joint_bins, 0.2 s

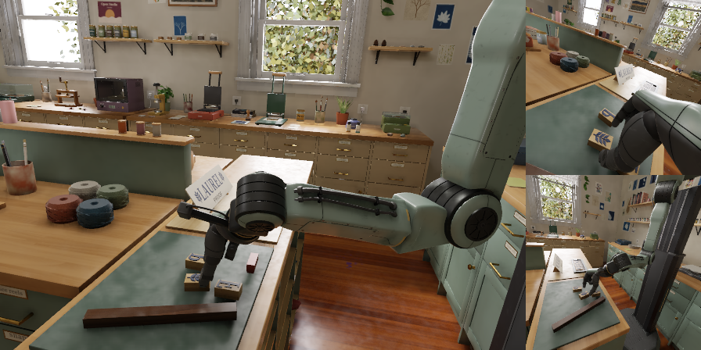R joints -25 0 102 -44 -90 100, 551 51 921, 33 1 -94, 27 -96 9, 32, tips 20 20 149, 19 91 151, 8 52 89, -13 48 80. Torso joints 779. Base. Camera 331 595 1305, 20 -93 -31, -97 -22 4

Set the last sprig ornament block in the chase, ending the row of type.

130 131 116 129 137 131 53 128 130 128 128 124 128 128 128 128 128 128 128 128 128 128 128
